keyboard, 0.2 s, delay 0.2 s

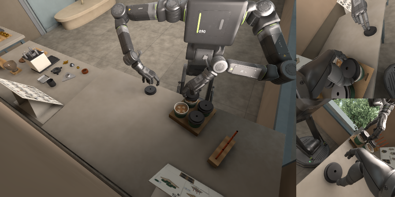R -49 757 746, 1 100 0, 94 0 -33, 84, tips 14 -2 124, 24 97 125, 7 96 125, -10 40 66, -22 39 59. L 196 709 592, 1 100 0, 97 0 23, 67, tips 15 -6 125, 24 -86 126, 6 -90 126, -10 -43 56, -22 -41 51. Base. Camera 847, -7 78 62, 100 9 0

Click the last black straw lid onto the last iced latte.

R> f2 L> x15
